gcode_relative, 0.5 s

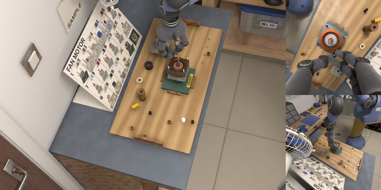R 532 -786 162, 0 1 -100, 98 -22 -1, 1, tips 0 -12 177, 15 14 179, -15 8 177. Base. Camera 863 11 1330, -11 -49 -87, -92 37 -10

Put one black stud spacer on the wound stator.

G91 G1 X-0.5 Y-0.6 Z-1.0 A0.0 B0.0 C0.0 S10.9
M100 (thumb) 0.0 -6.9 1.3
M100 (index) 0.0 11.1 2.0
M100 (middle) 0.0 6.1 0.0
